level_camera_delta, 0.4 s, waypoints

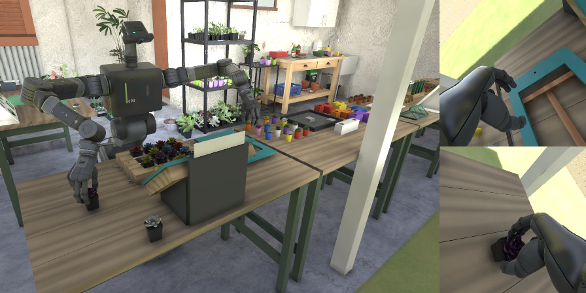R -434 571 820, 0 100 0, -10 0 -99, 51, tips 15 13 124, 24 79 125, 6 79 125, -10 40 61, -21 39 55. L 159 464 1339, 0 100 0, -61 0 79, 57, tips 15 -11 124, 23 -83 125, 6 -82 125, -10 -40 66, -21 -39 60. Base. Camera 627, 1 41 91, 100 -3 0

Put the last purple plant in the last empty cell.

R506430519500501500485t500512499i499494499m500493499r500501496l500501497 L500500500500500500501t500500500i500500500m500500500r500500499l500500500 B500500500
